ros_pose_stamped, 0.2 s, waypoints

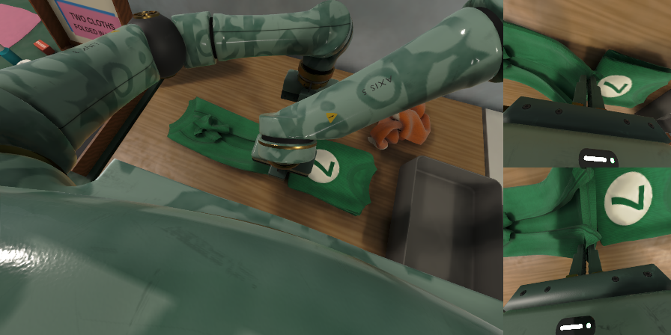R 315 16 110, 21 -3 -98, 1 -100 3, 6. L 447 8 109, -22 -3 -98, 1 -100 3, 5. Base. Head 20 69. Camera 124 20 554, 34 12 -93, 34 -94 0
right_pose: {position: {x: 0.3154, y: 0.0158, z: 0.1096}, orientation: {x: 0.994, y: 0.007, z: 0.104, w: 0.016}}
right_gripper: {position: 0.0061}
left_pose: {position: {x: 0.4466, y: 0.0084, z: 0.1088}, orientation: {x: 0.994, y: 0.006, z: -0.109, w: 0.015}}
left_gripper: {position: 0.0050}
base: {forward: 0.0000, left: 0.0000, turn_left: 0.000}
head: {pan: 0.351, tilt: 1.199}

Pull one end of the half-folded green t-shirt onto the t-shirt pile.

right_pose: {position: {x: 0.3145, y: 0.0053, z: 0.1128}, orientation: {x: 0.995, y: 0.007, z: 0.094, w: 0.017}}
right_gripper: {position: 0.0069}
left_pose: {position: {x: 0.4451, y: -0.0028, z: 0.1121}, orientation: {x: 0.993, y: 0.005, z: -0.113, w: 0.021}}
left_gripper: {position: 0.0069}
